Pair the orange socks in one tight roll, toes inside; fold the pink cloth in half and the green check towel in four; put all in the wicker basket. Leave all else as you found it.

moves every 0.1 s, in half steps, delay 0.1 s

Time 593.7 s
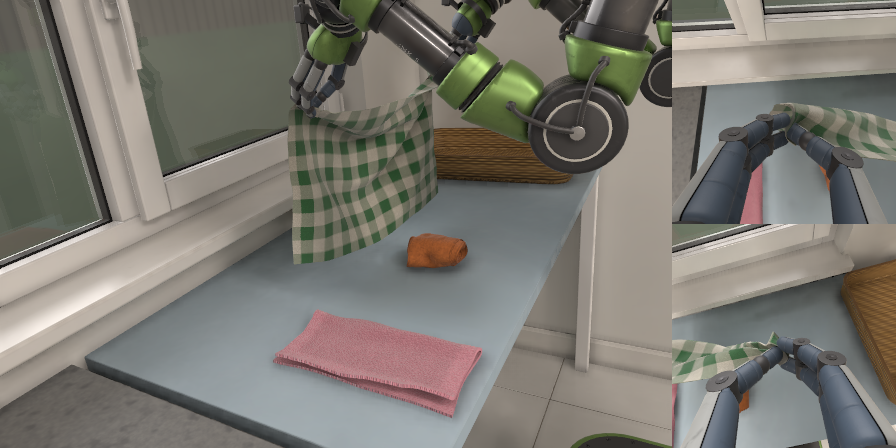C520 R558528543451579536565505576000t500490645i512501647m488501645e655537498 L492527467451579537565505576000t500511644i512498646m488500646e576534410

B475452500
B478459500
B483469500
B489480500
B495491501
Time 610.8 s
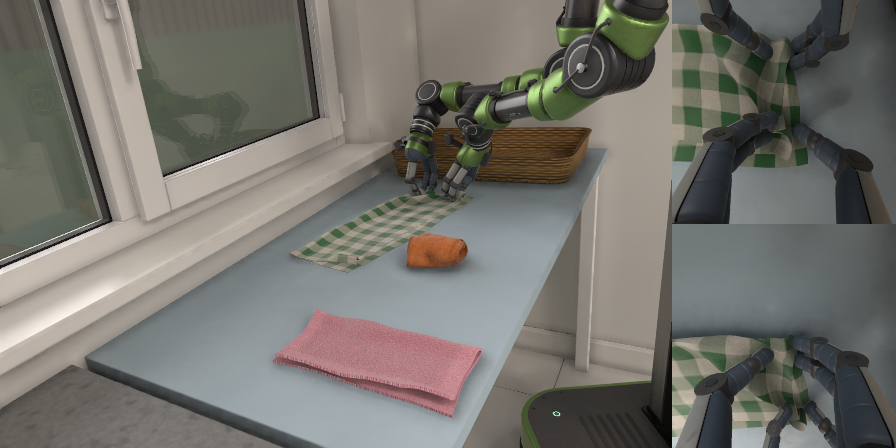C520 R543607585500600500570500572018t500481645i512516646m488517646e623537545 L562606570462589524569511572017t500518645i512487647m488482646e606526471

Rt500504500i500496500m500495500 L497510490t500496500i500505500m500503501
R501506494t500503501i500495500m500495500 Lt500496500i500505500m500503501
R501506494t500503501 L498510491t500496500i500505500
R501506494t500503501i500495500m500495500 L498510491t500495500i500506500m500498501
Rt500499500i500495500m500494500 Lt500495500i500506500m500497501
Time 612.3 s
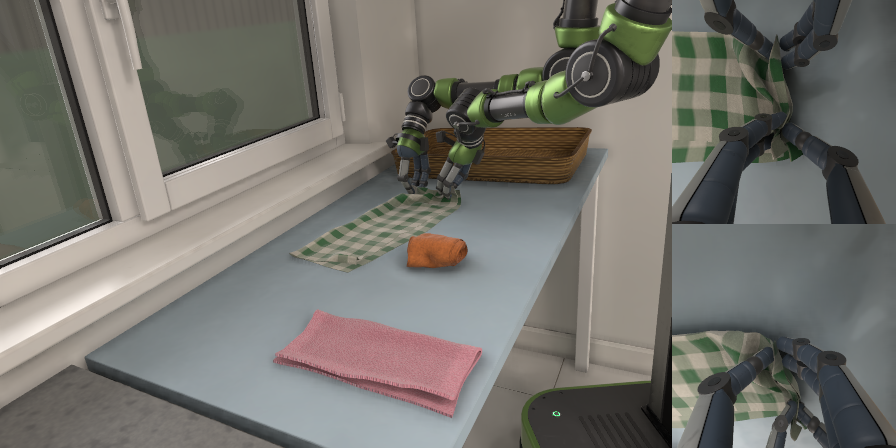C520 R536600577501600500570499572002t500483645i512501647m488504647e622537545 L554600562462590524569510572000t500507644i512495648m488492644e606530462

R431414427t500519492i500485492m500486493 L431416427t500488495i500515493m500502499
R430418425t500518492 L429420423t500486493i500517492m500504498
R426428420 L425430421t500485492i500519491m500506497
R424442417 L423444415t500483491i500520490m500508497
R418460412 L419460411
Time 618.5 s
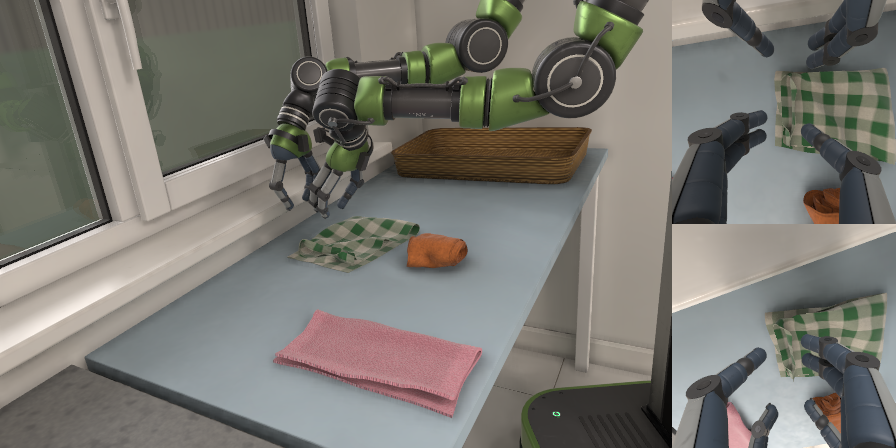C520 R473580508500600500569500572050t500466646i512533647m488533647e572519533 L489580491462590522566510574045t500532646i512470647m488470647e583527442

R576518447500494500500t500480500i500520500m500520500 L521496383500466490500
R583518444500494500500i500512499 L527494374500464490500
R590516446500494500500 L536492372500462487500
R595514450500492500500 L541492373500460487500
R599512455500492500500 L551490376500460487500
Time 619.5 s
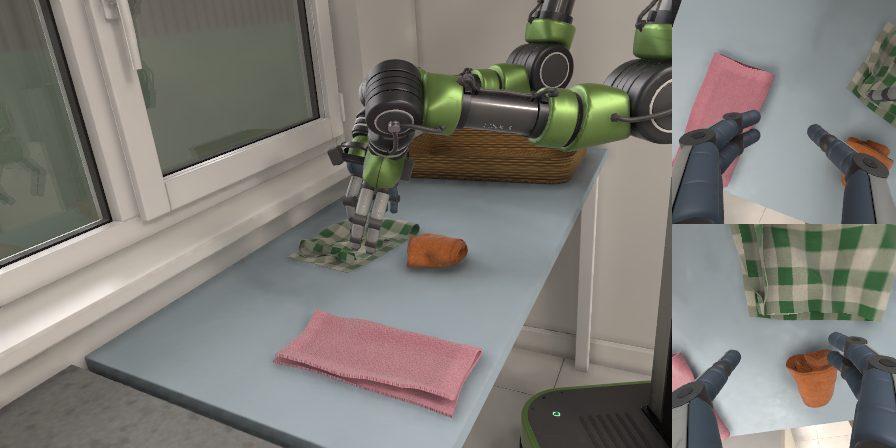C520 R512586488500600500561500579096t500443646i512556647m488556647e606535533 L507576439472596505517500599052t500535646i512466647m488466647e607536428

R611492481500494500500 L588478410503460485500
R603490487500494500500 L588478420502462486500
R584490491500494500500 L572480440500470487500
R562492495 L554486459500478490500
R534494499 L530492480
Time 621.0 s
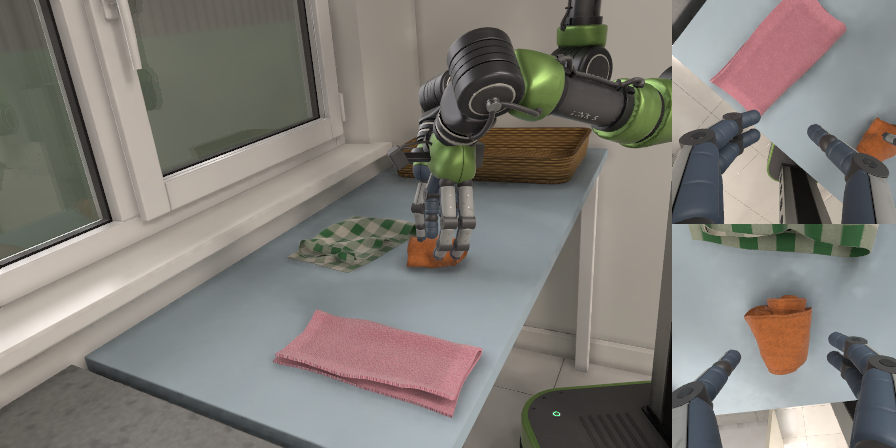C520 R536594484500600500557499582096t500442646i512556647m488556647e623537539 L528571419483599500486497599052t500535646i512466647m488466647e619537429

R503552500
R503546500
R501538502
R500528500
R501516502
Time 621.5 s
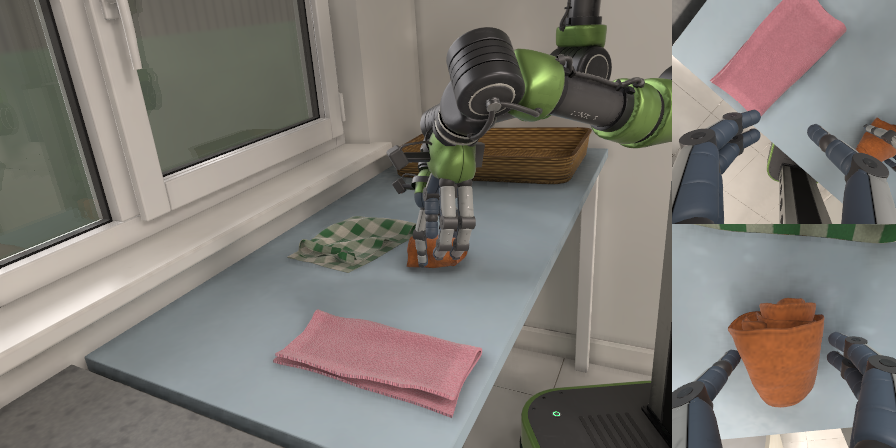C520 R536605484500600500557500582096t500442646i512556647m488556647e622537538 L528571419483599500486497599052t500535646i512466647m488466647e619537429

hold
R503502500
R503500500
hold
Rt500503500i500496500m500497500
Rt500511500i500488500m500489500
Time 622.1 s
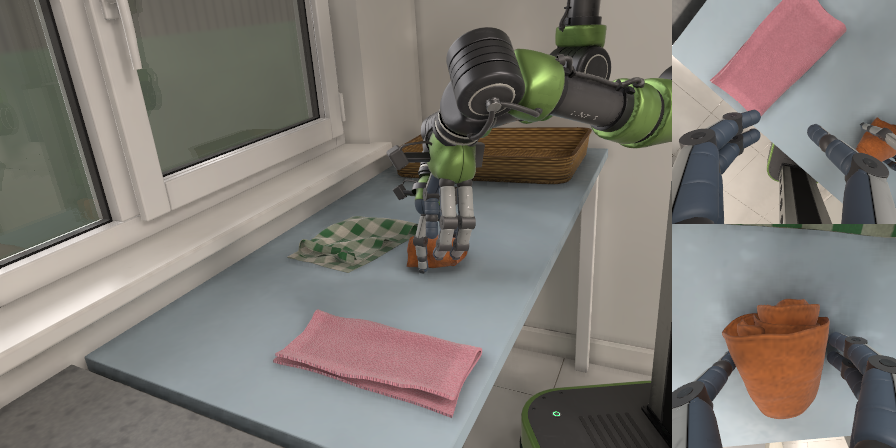C520 R536607484500600500557500582095t500443646i512555647m488555647e622537538 L528571419483599500486497599052t500535646i512466647m488466647e619537429

Ri500488500
Rt500511500i500488500m500489500
Rt500511500i500488500m500489500
Rt500511500i500488500m500488500
Rt500511500i500488500m500488500
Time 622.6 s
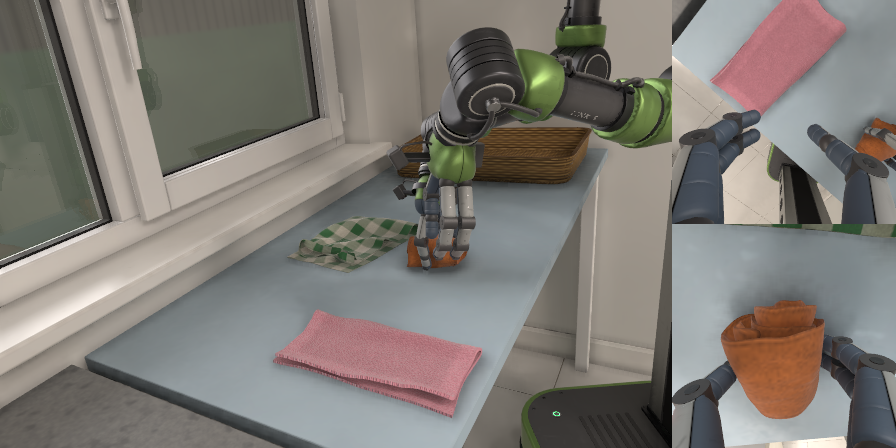C520 R536607484500600500557500582060t500460646i512537647m488538647e622537538 L528571419483599500486497599052t500535646i512466647m488466647e619537429

Rt500512500i500488500m500488500
Rt500512500i500488500m500488500
Rt500504499i500497499m500497499
Rt500511497i500492498m500491498
Rt500517495i500487497m500487497
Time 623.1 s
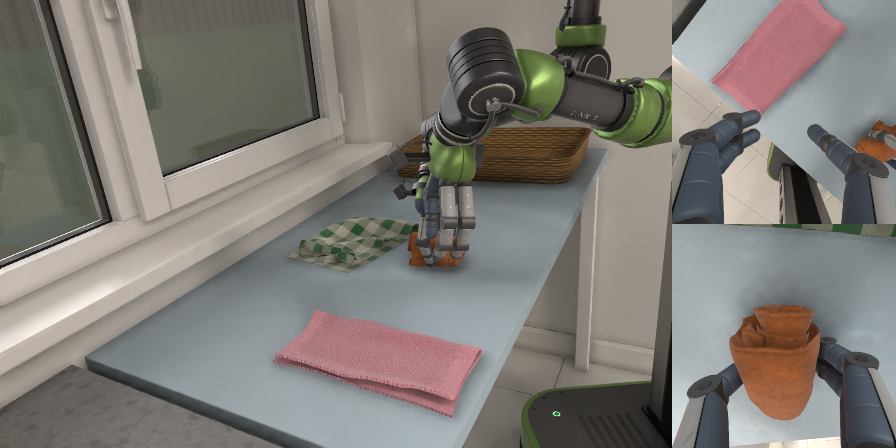C520 R536607484500600500557500582035t500474645i512525646m488525646e622537538 L528571419483599500486497599052t500535646i512466647m488466647e619537429

Rt500517495i500487497m500486497
Rt500512496i500489497m500490497
Rt500505499i500493499m500494499
Rt500501500i500497500m500497500
Rt500500501i500499501m500499501
Rt500499501m500500501
Rt500499501i500499500
Rt500499501i500499500m500501500
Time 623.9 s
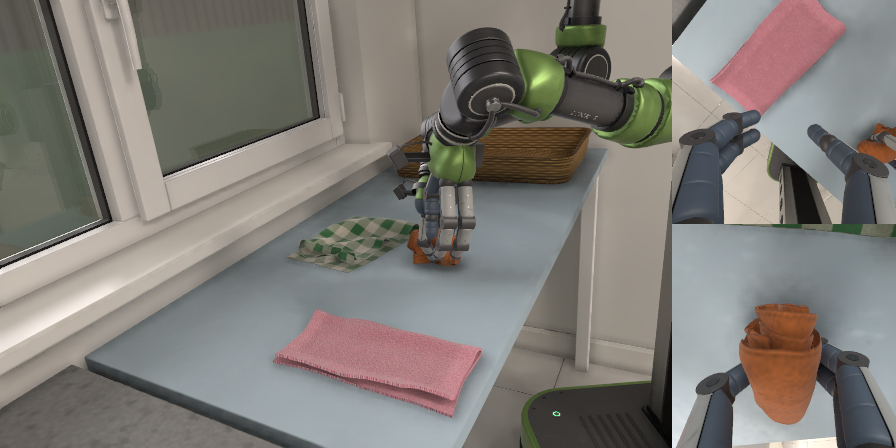C520 R536607484500600500557500582018t500482644i512517646m488517646e622537538 L528571419483599500486497599052t500535646i512466647m488466647e619537429

Rt500499501
R501498502i500500501
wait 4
Rt500499500
hold
hold
Rt500501500
Rt500501500
hold
hold
R502498499
R502496499m500500501
R503490500
R501484502502500499500
R501470502503500498500
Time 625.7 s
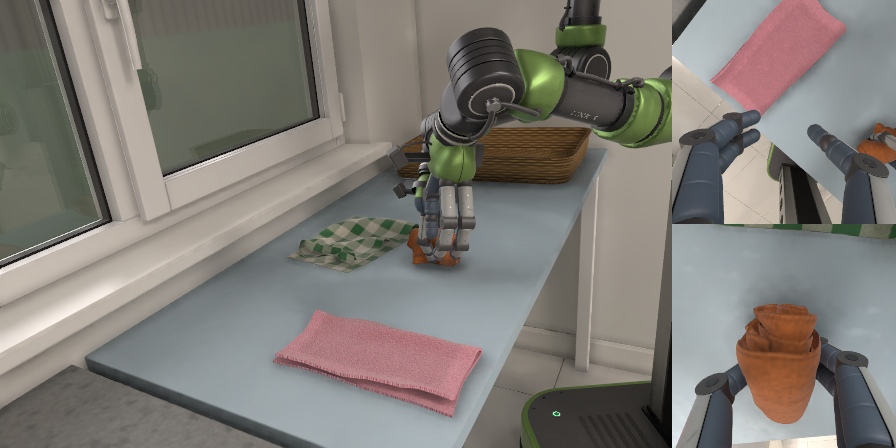C520 R536605484500600501557499582021t500480645i512517647m488518647e622537538 L528571419483599500486497599052t500535646i512466647m488466647e619537429

R500456500505500496500
R502442499506500495500
R502430499506500495500
R500416500510500493500
R500406500511500492500
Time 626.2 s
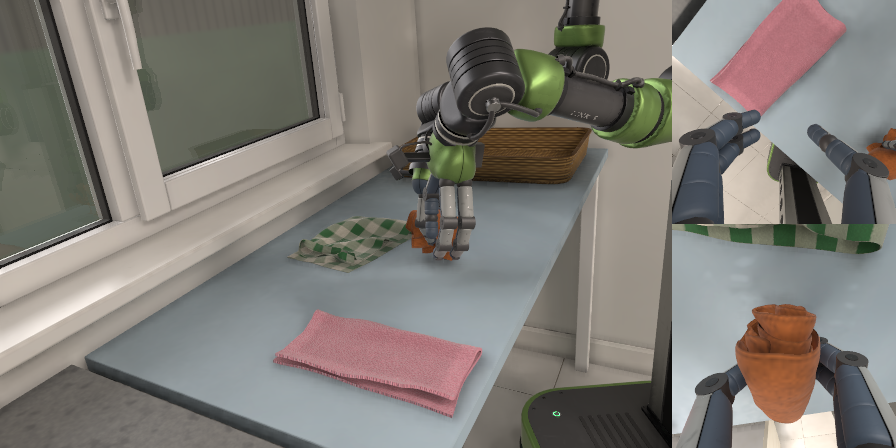C520 R536593484504600505557494582020t500480645i512517647m488518647e620537537 L528571419483599500486497599052t500535646i512466647m488466647e619537429

R500402500513500490500
R503406500513500490500
R500422500512500493500
R502444499
R501468502505500496500
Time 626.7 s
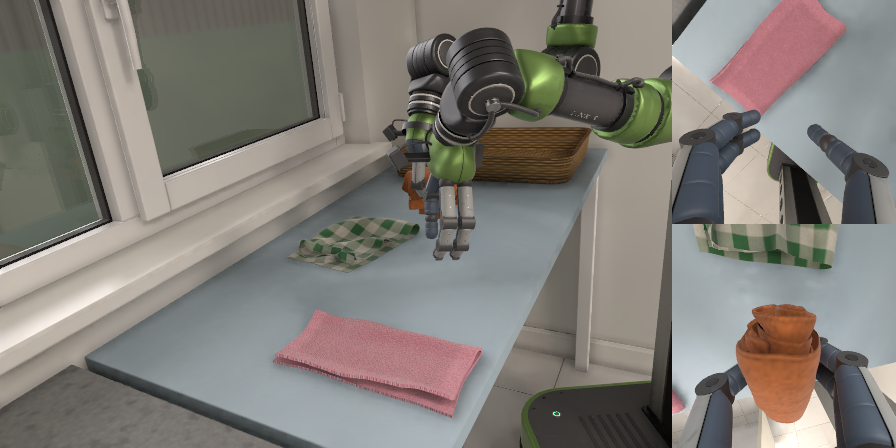C520 R536574484509599514556484581020t500480645i512517647m488518647e613536533 L528571419483599500486497599052t500535646i512466647m488466647e619537429

hold
hold
hold
hold
hold
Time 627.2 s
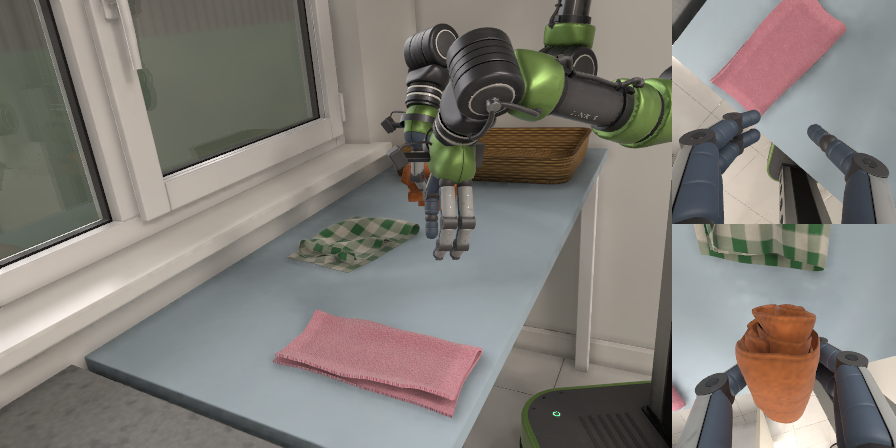C520 R536573484510598514556482581020t500480645i512517647m488518647e612536533 L528571419483599500486497599052t500535646i512466647m488466647e619537429

hold
R501500502
hold
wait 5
R495500514500496500500
R486500528500492500500
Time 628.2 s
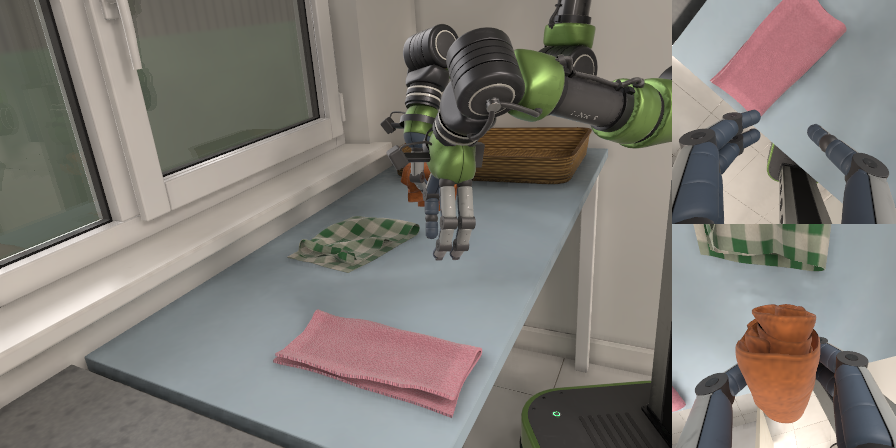C520 R536573484510598514556482581020t500480645i512517647m488518647e612536533 L528571419483599500486497599052t500535646i512466647m488466647e619537429

R473500553500488500500
R461500575500484500500
R452500592498478501500
R445500602498476501500
R443500607501474502500
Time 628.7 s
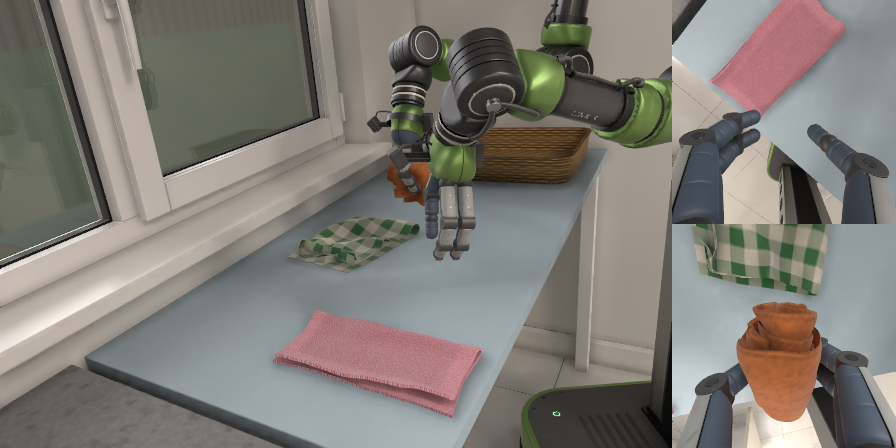C520 R528573498509598515546483587020t500480645i512517647m488518647e609536535 L528571419483599500486497599052t500535646i512466647m488466647e619537429

R443498609501474502500
R441500608501474502500
R443500609500474500500
R441500608500474500500
R441498608500474500500
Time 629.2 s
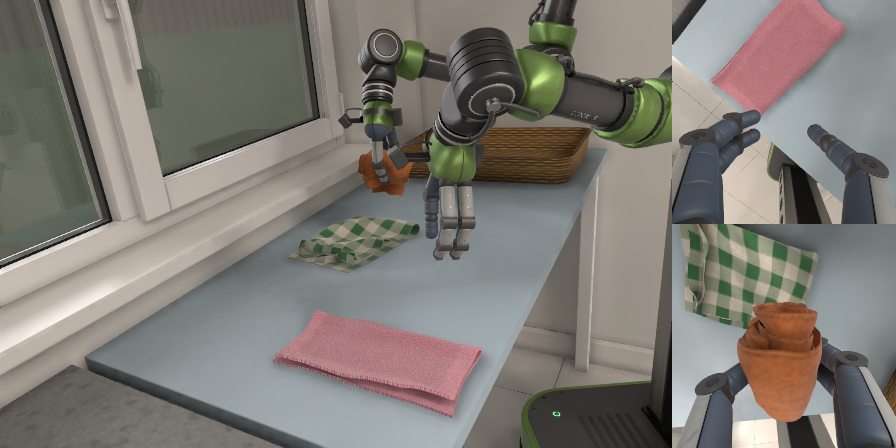C520 R515574522505599516528483594020t500480645i512517647m488518647e600533539 L528571419483599500486497599052t500535646i512466647m488466647e619537429

R441498608501474502500
R443498607501474502500
R446500601501476502500
R450500593502478499500
R461500575502482499500
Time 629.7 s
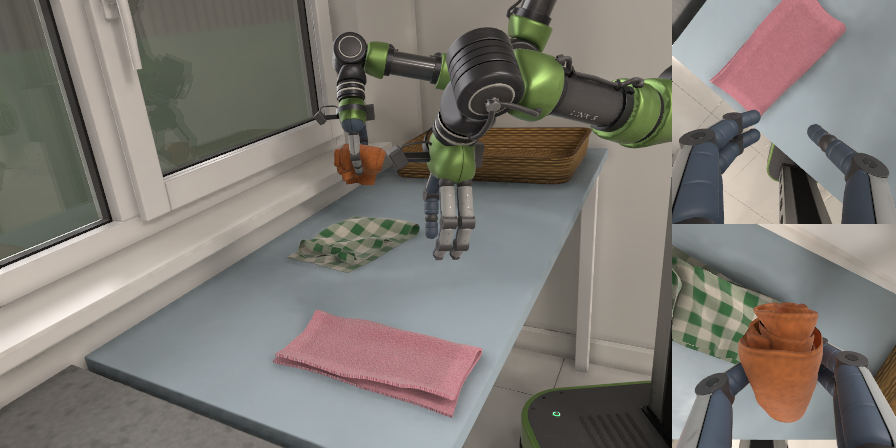C520 R502574545502599517510483598020t500480645i512517647m488518647e587528546 L528571419483599500486497599052t500535646i512466647m488466647e619537429

R473498553501488502500
R486498528501494502500
hold
hold
hold
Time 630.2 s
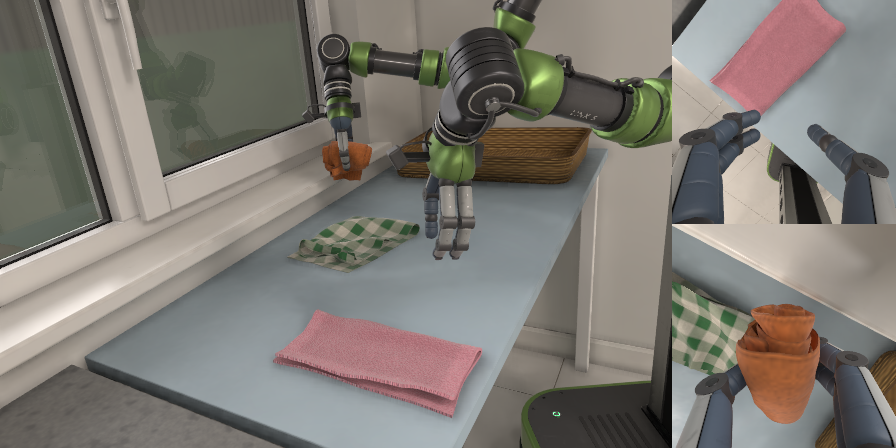C520 R497574554501598517503483598020t500480645i512517647m488518647e582526548 L528571419483599500486497599052t500535646i512466647m488466647e619537429

hold
hold
R503498500
hold
B498500499
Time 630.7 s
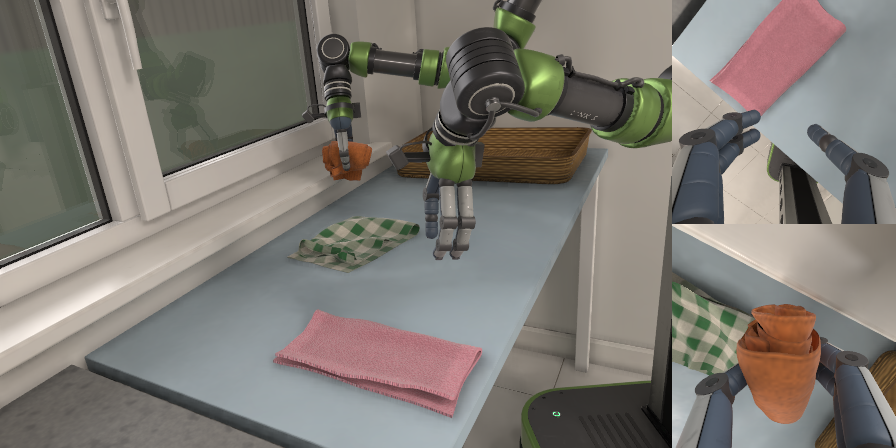C520 R497574554501598518503482598020t500480645i512517647m488518647e582526548 L528571419483599500486497599052t500535646i512466647m488466647e619537429

B497499497
B495498495
B494497493
B493497492
B492497492
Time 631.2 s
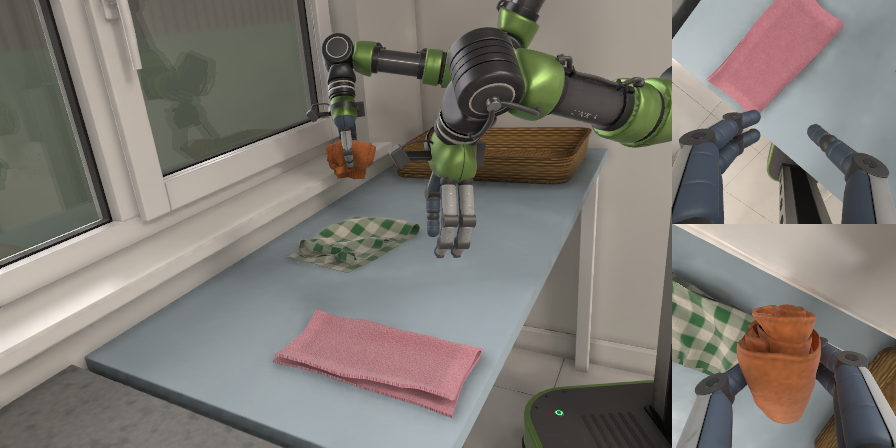C520 R500574557501598518505482598020t500480645i512517647m488518647e586526551 L529571422483599501488497599052t500535646i512466647m488466647e621537431

B491497491
B491496490
B491496490
B490496490
B490496490
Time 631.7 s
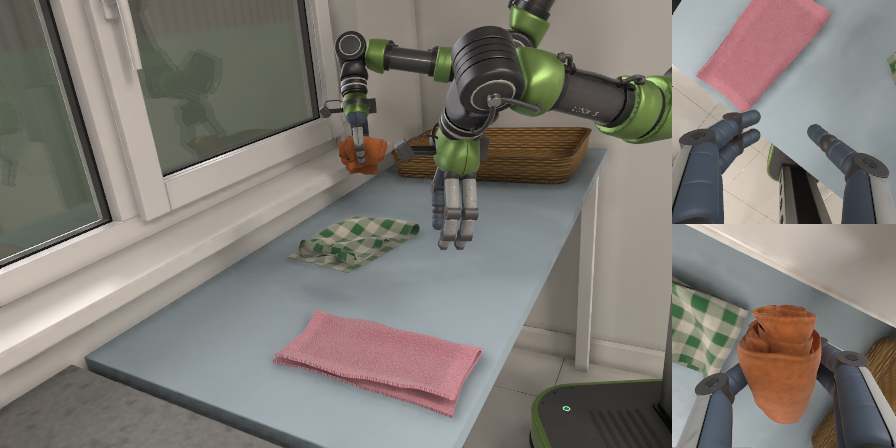C520 R508574564502598517508482598020t500480645i512517647m488518647e594526555 L532571428483599501491497600052t500535646i512466647m488466647e624537433

B491496490
B493497491
B493498493
B494498494
B496498495
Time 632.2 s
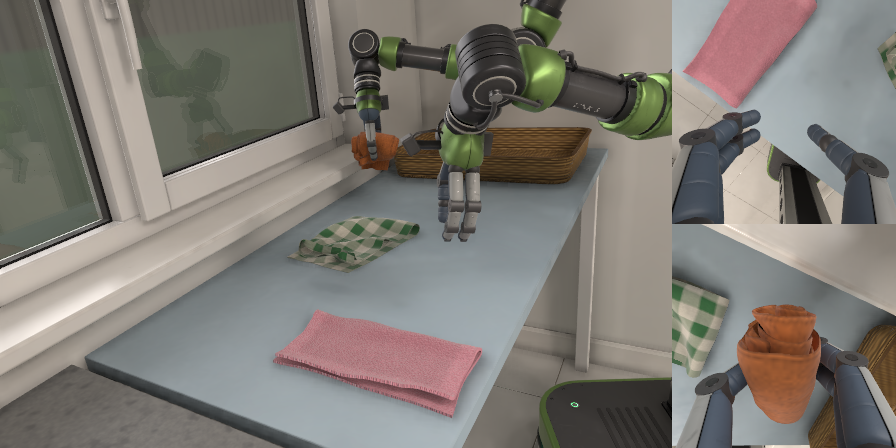C520 R515574570502598517511483598020t500480645i512517647m488518647e600526558 L534571433483599502494497600052t500535646i512466647m488466647e626537435

B497498497
hold
B499500499
B499500498
B497499496
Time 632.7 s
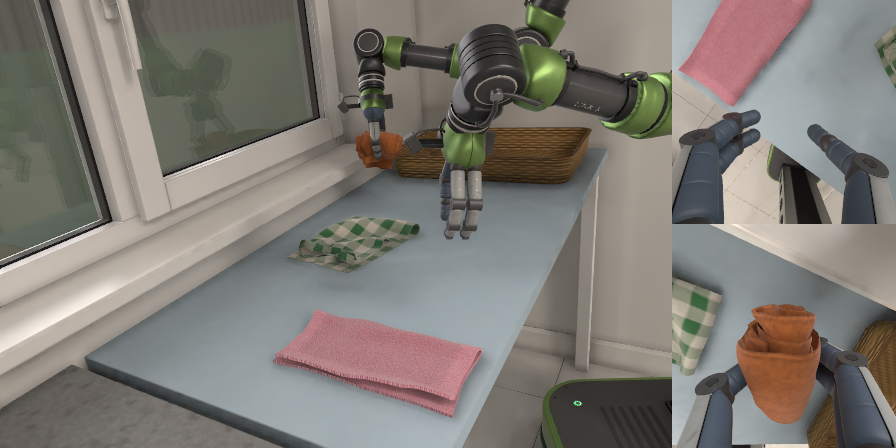C520 R517574572502598517512483598020t500480645i512517647m488518647e601526559 L535571435483599502495497600052t500535646i512466647m488466647e627537436

B495498495
B494497494
B493497492
B492497491
B491496491
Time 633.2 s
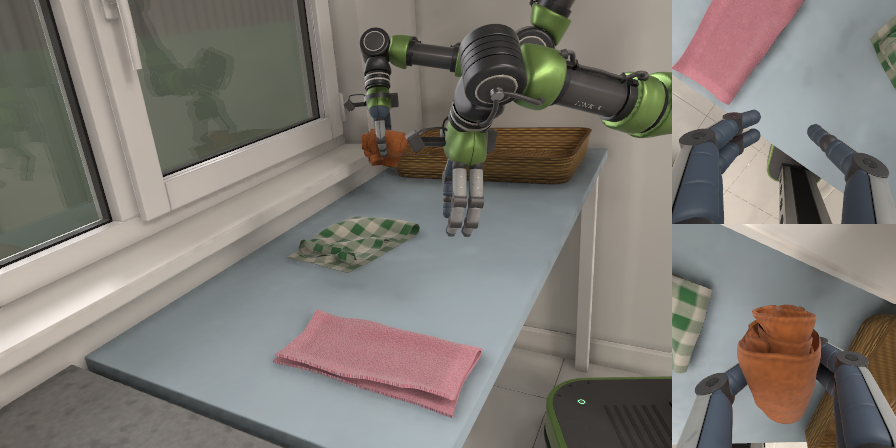C520 R522574576503598517515482597020t500480645i512517647m488518647e607526561 L537571439483599502498497600052t500535646i512466647m488466647e629537438

B491496490
B490496490
B490496490
B491496490
B492497490
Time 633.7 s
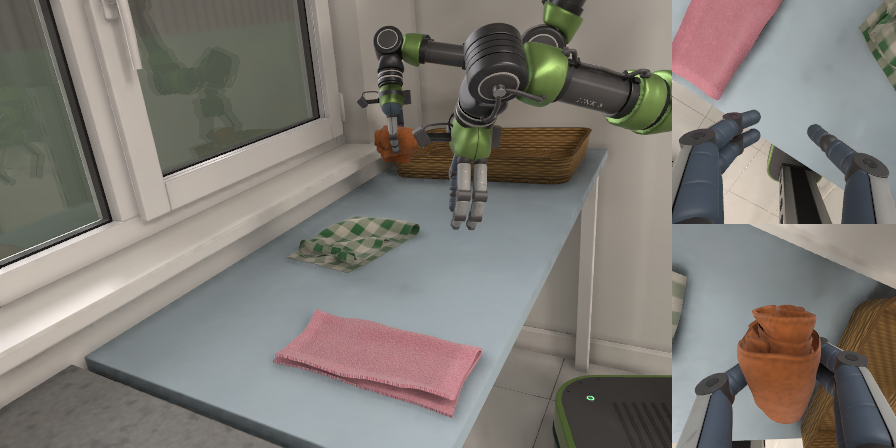C520 R531574583503598517518482597020t500480645i512517647m488518647e615526564 L540571445483599503501497600052t500535646i512466647m488466647e633537441

B492497492
B493497493
B495498494
B496499495
B497499497
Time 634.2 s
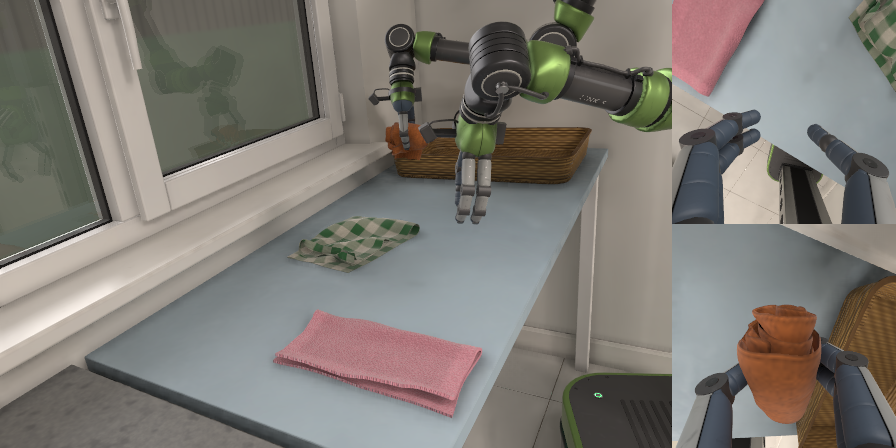C520 R537574587504598517521483596020t500480645i512517647m488518647e620526566 L543571449483599503504497600052t500535646i512466647m488466647e635537442

hold
hold
B498499498
B496498496
B495498494
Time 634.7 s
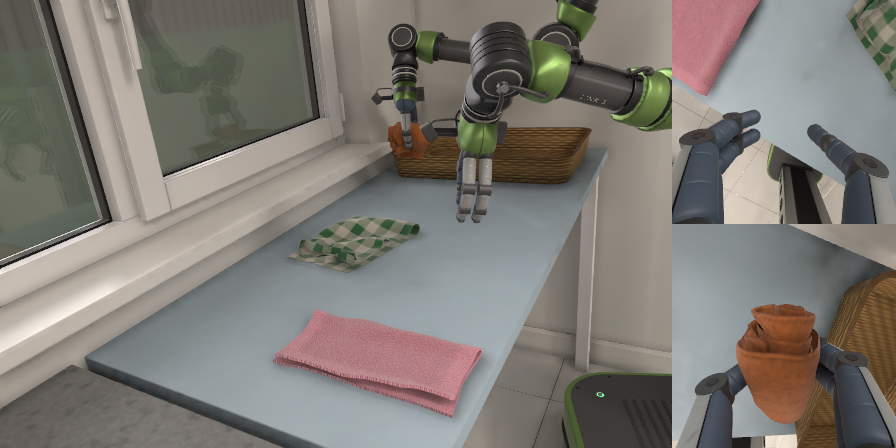C520 R539574588504598517522482596020t500480645i512517647m488518647e622526567 L543571450483599504505497600052t500535646i512466647m488466647e636537443

B494498493
B492497492
B491496492
B491496491
B491496490
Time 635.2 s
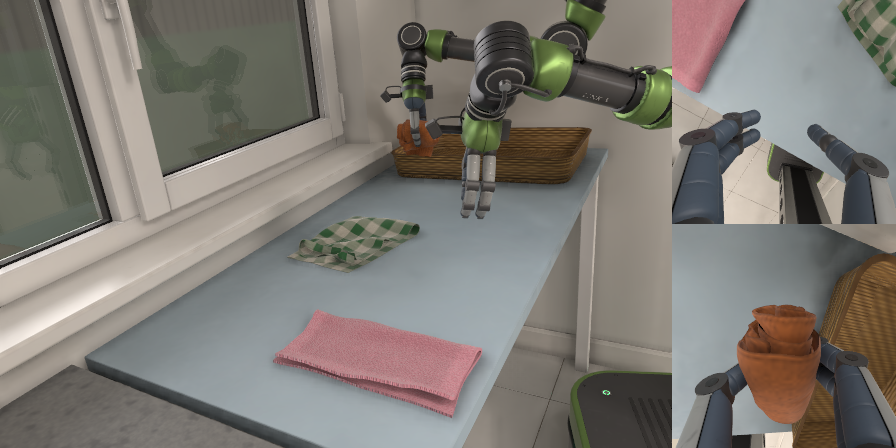C520 R546574593505598517524482595020t500480645i512517647m488518647e629526569 L547571454483599504508497600052t500535646i512466647m488466647e638537444

B491496490
B491496490
B491497490
B491497491
B492497492
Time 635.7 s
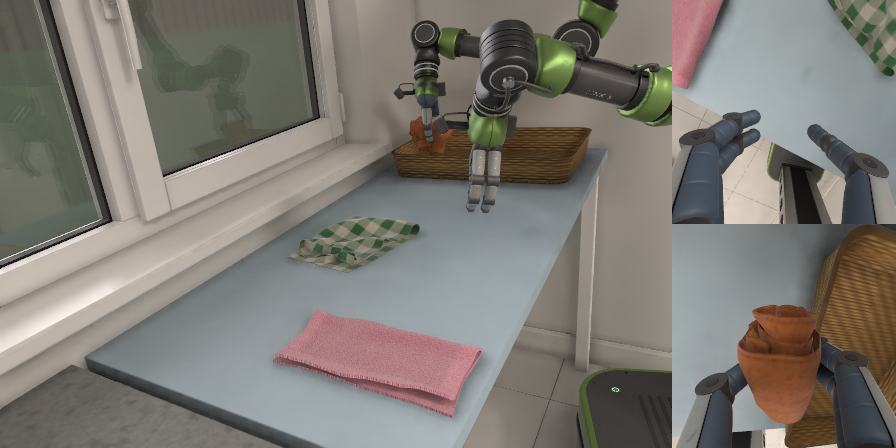C520 R555574599505598517528483594020t500480645i512517647m488518647e637526572 L550571460483599505512497599052t500535646i512466647m488466647e642537447

B494497493
B495498494
B496498496
B498499497
hold
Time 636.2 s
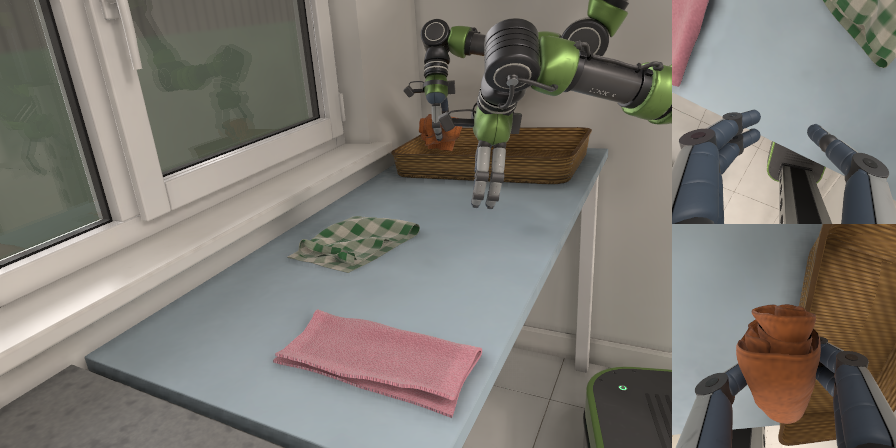C520 R560574602506598517530483594020t500480645i512517647m488518647e641526573 L553571463484599505514497599052t500535646i512466647m488466647e644537448

B499500499
B497499498
B496498496
B495498494
B493497493
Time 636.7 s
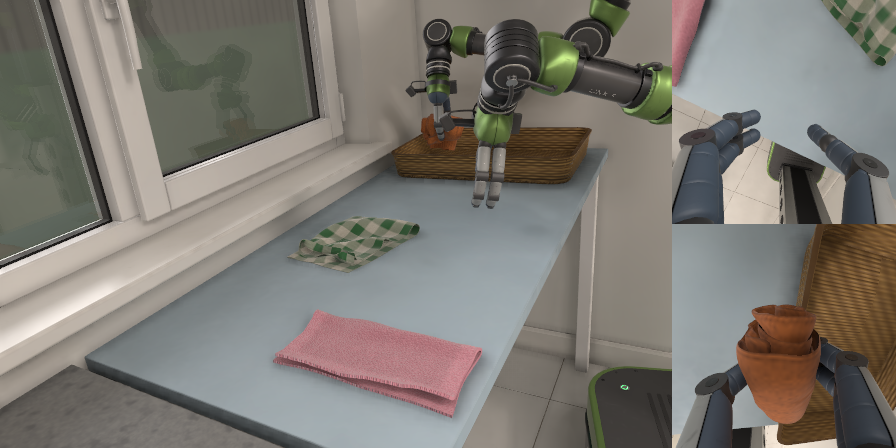C520 R562574603506598517531482594020t500480645i512517647m488518647e643526573 L554571465484599505515497599052t500535646i512466647m488466647e645537448

B492497492
B492496491
B491496491
B490496490
B490497490
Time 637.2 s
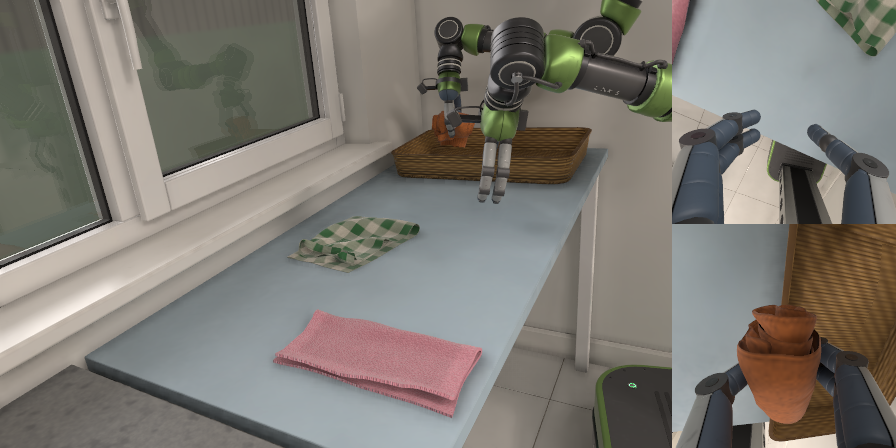C520 R571574607506598516534482593020t500480645i512517647m488518647e651526575 L558571469484599506518497598052t500535646i512466647m488466647e648537450

B491497490
B491496490
B492496491
B493497492
B494498493
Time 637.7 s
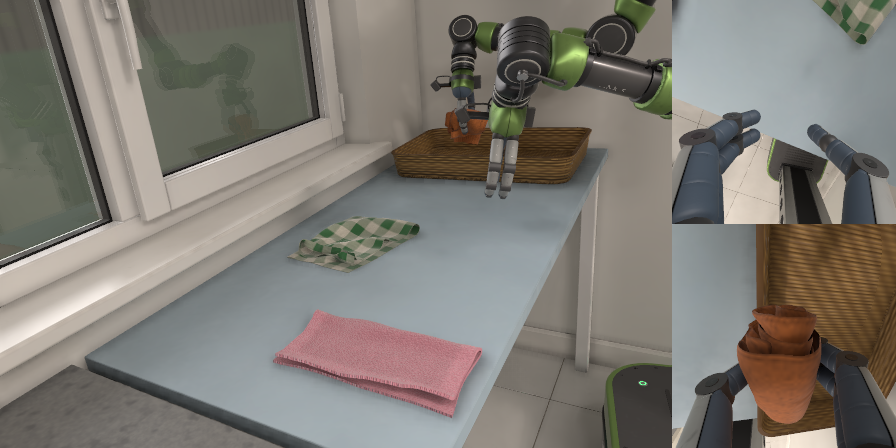C520 R580574612507598516537483591020t500480645i512517647m488518647e659526577 L562571474484599506521497598052t500535646i512466647m488466647e652537452

B495498494
B496498496
hold
hold
B499500499
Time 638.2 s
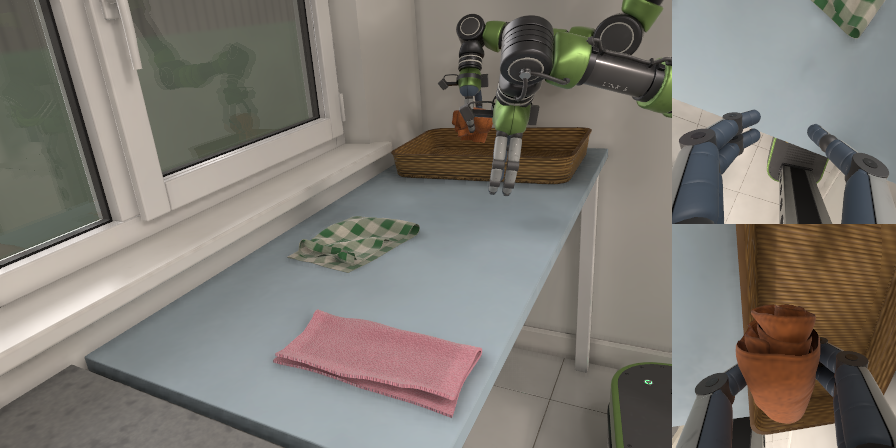C520 R584574613507598516538483591020t500480645i512517647m488518647e662526577 L564571476484599506523497597052t500535646i512466647m488466647e653537452

B497499497
B496498495
B495498494
B493497493
B492497492
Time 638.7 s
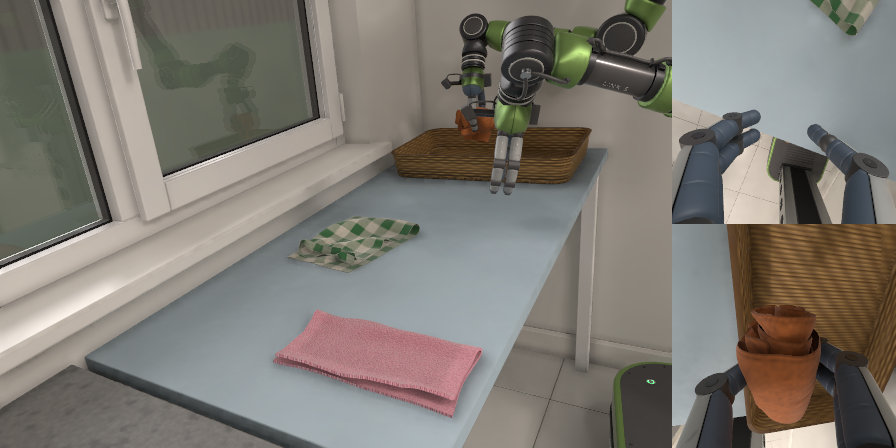C520 R588574615507598516540482590020t500480645i512517647m488518647e666526578 L566571478484599507524497597052t500535646i512466647m488466647e655537453

B491496491
B491496490
B491496490
B491496490
B490496490
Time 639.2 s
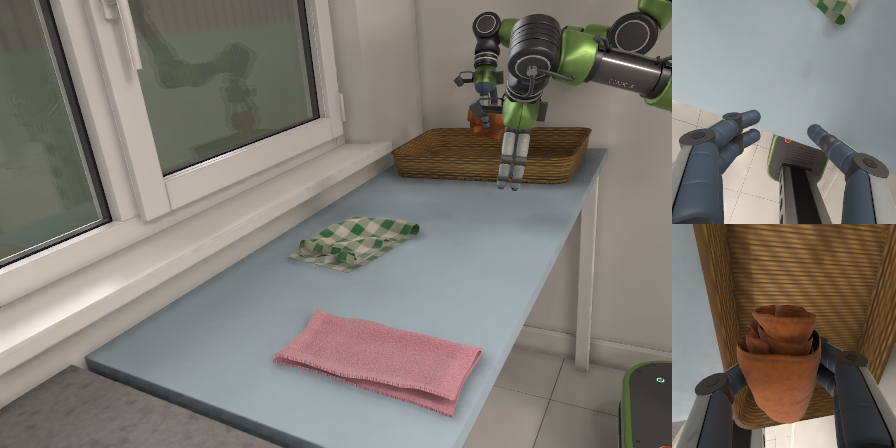C520 R598574619508598516543483589020t500480645i512517647m488518647e674526579 L571571483484599507528497596052t500535646i512466647m488466647e658537455

B491497491
B492497491
B493497492
B494497493
B495498495
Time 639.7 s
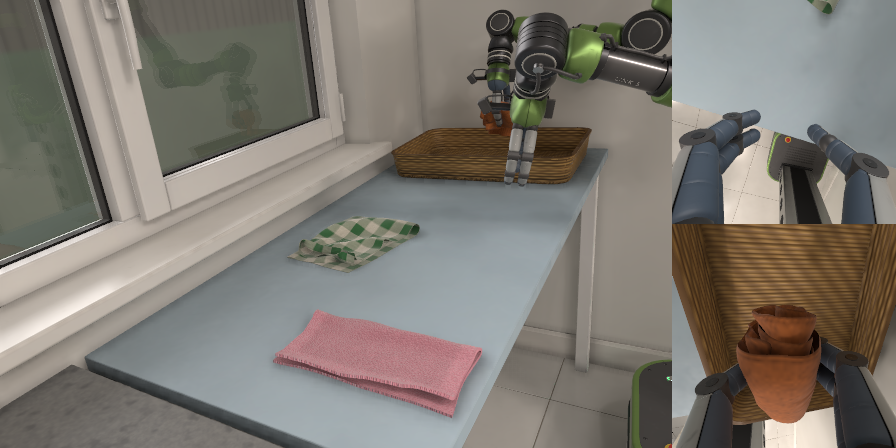C520 R607574622508598515546483587020t500480645i512517647m488518647e681526580 L575571487485599508531497595052t500535646i512466647m488466647e662537456

B496499496
hold
hold
B499499499
B497498496
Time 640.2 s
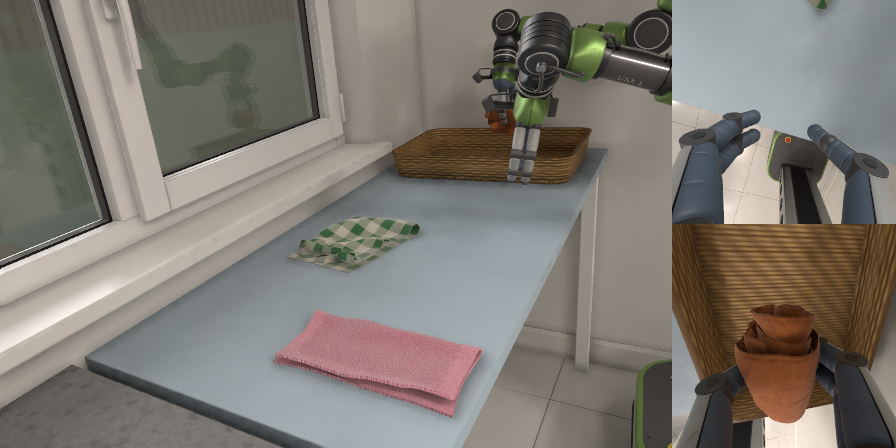C520 R609574623508598515547482587020t500480645i512517647m488518647e683526580 L576571488485599508532497595052t500535646i512466647m488466647e663537456

B495498494
B493497493
B492496492
B491496491
B491497490
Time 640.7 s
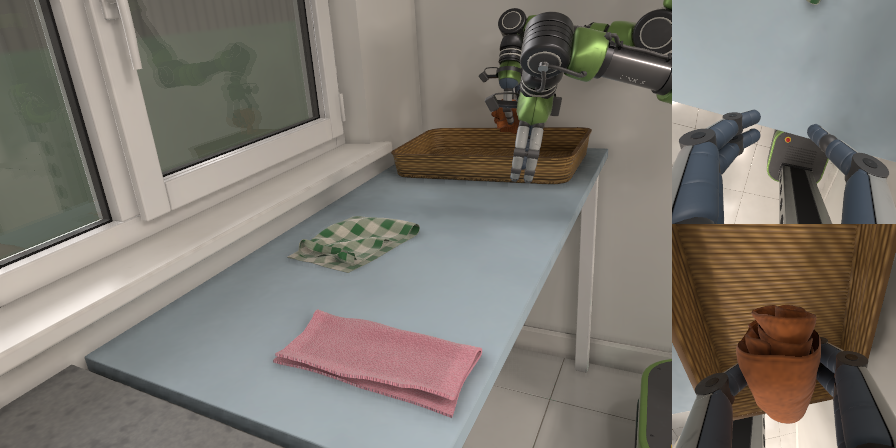C520 R616574625509598515549482585020t500480645i512517647m488518647e690526580 L580571492485599508534497594052t500535646i512466647m488466647e666537457

B491497490
B491496491
B492496492
B493497492
B494498493
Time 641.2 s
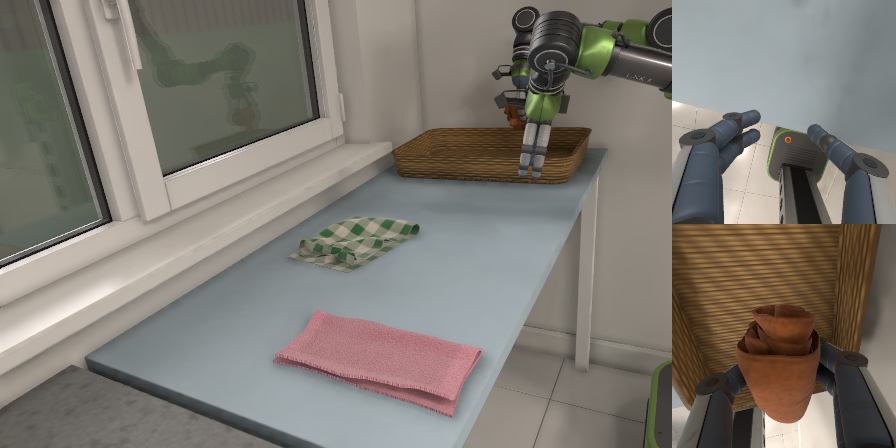C520 R626574628509598515552482584020t500480645i512517647m488518647e697526580 L585571496485599509537497593052t500535646i512466647m488466647e669537458

B496499496
B498499498
hold
hold
hold
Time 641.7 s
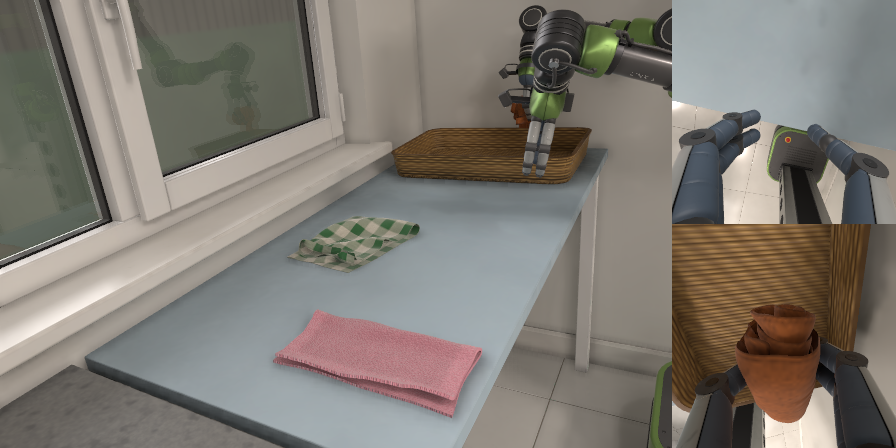C520 R629574629510598515553482583020t500480645i512517647m488518647e699526580 L586571497485599509538497592052t500535646i512466647m488466647e670537459

hold
hold
hold
hold
R501514502
